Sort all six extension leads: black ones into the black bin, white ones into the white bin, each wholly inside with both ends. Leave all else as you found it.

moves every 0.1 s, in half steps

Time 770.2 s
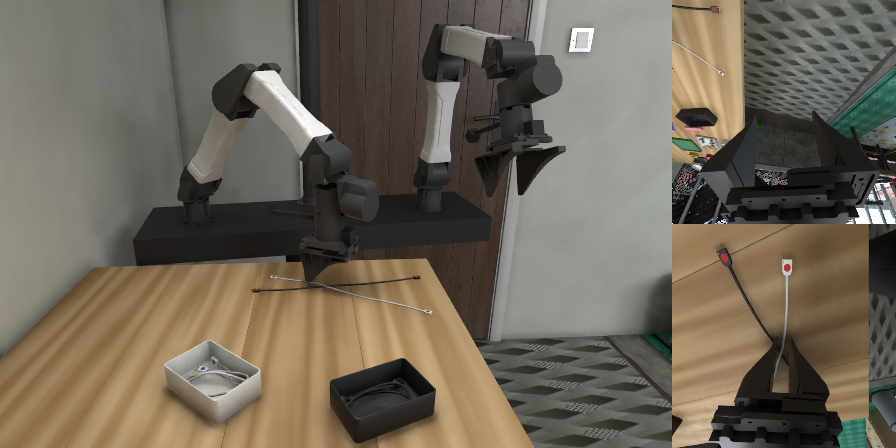C520 R488608466499600495542505590016 L581565464508595470594503535075

R500526504
R498522504
R498522504
R497524505502498501484
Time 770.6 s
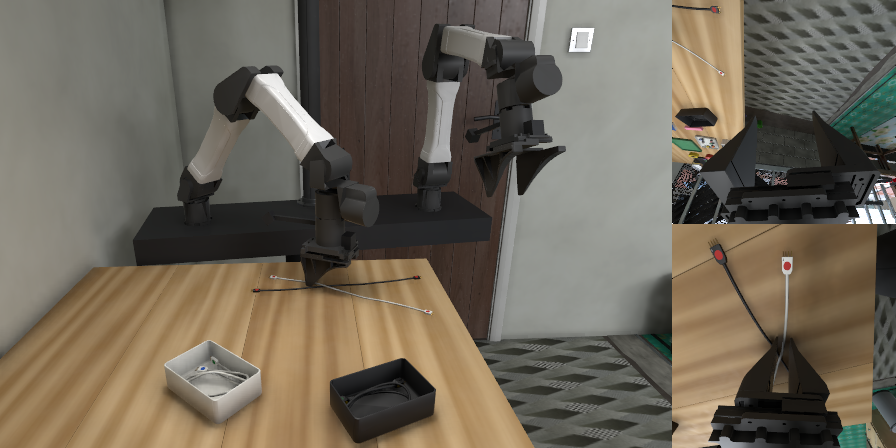C520 R488610466500600495542505590016 L581565464508595470594503535075

hold
hold
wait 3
R496506498499498502500
R494488493497498501500
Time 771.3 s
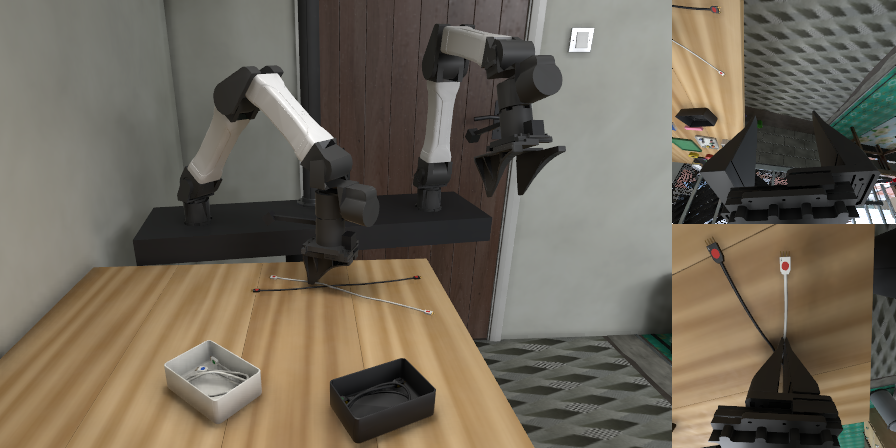C520 R488610466500600496542504591001 L581565464508595470594503535075

R496454485496496498500
R498416472495496496500
R501378461492494489500
R504358453489492486500
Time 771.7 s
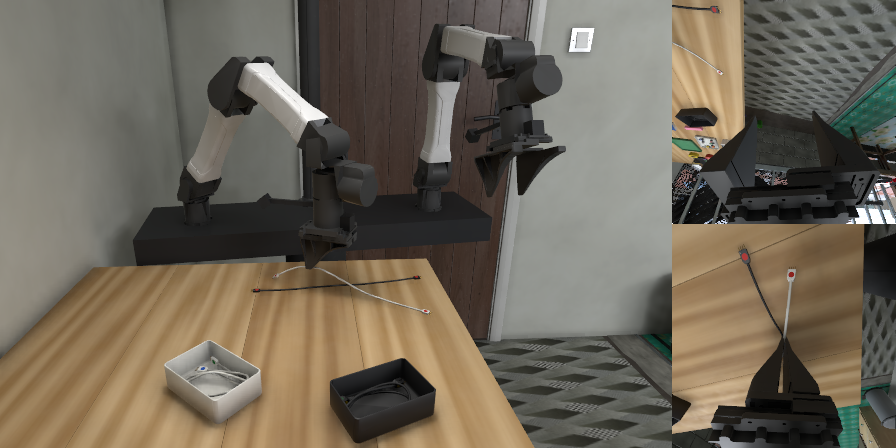C520 R487597462502600494540505592001 L581565464508595470594503535075

R503358453487490485500
R500368453487488485500
R494380453485484484500
R492386452483482485500
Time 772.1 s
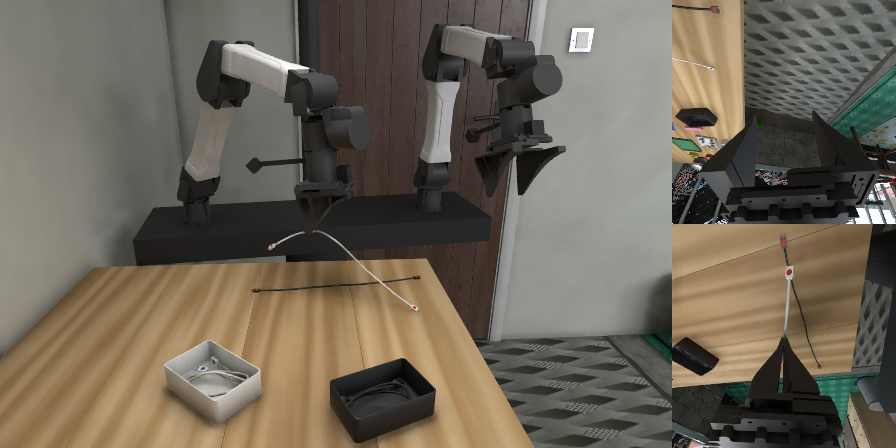C520 R487575454512598486533509594001 L581565464508595470594503535075

R492394452481480484500
R496400452479480483500
R496412452476480484500
R495424454476480484500
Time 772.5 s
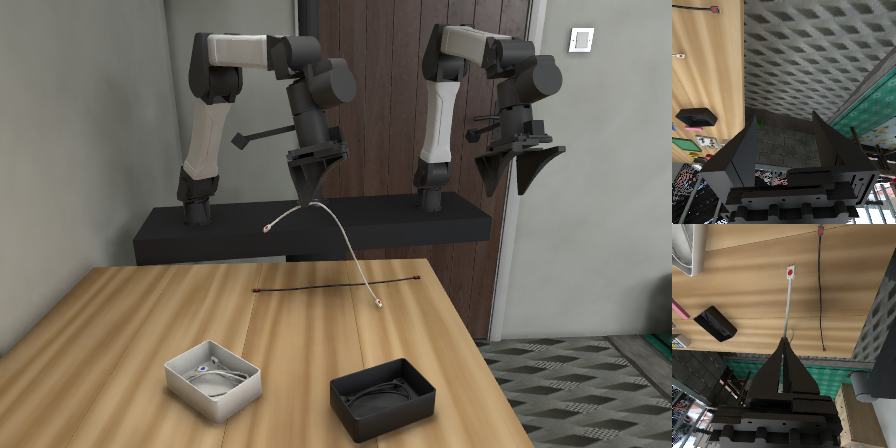C520 R487561446521595477524518595001 L581565464508595470594503535075

R487436452476482486500
R478442448475484488500
R463446443472488489500
R445452439471492491500
